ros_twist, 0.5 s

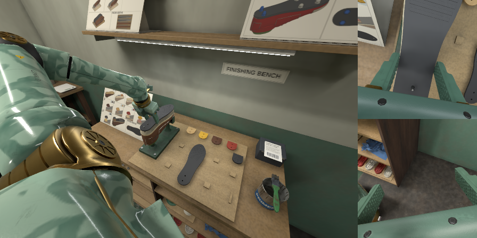R 310 -425 66, 60 53 -61, 77 -60 24, 110. L 329 564 212, 27 13 -96, 40 -92 -1, 54. Base. Head 52 37. Camera 110 68 616, 49 62 -61, 78 -62 0

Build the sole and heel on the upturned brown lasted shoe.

right_twist: {linear: {x: 0.000, y: 0.000, z: 0.000}, angular: {x: 0.00, y: 0.00, z: 0.00}}
right_gripper: {position: 0.110}
left_twist: {linear: {x: 0.000, y: 0.000, z: -0.023}, angular: {x: 0.00, y: 0.00, z: 0.00}}
left_gripper: {position: 0.042}
cmd_vel: {linear: {x: 0.000, y: 0.000}, angular: {z: 0.000}}
head: {pan: 0.00, tilt: 0.00}
